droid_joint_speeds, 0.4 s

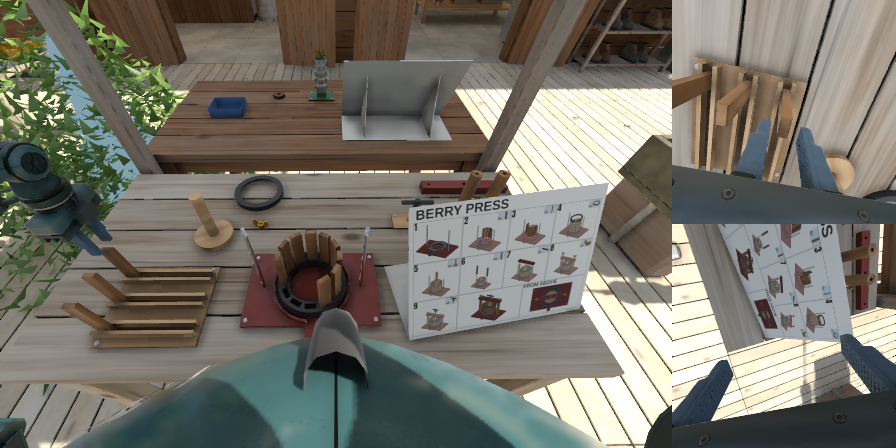R joints 132 103 -103 121 -89 100 -75, 337 -459 393, 35 1 -94, 93 7 35, 110. L joints 96 66 -121 74 100 -67 -84, 467 503 159, 0 0 -100, 100 1 0, 28. Torso joints 463. Base. Head 0 49. Camera 107 0 628, 66 0 -75, 0 -100 0

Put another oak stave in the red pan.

[0.00, 0.00, 0.00, 0.00, 0.00, 0.00, 0.00, 0.00, -0.16, -0.07, 0.01, -0.09, 0.02, 0.13, -0.04, 0.75, 0.000, 0.000, 0.000, 0.000, 0.00, 0.00]
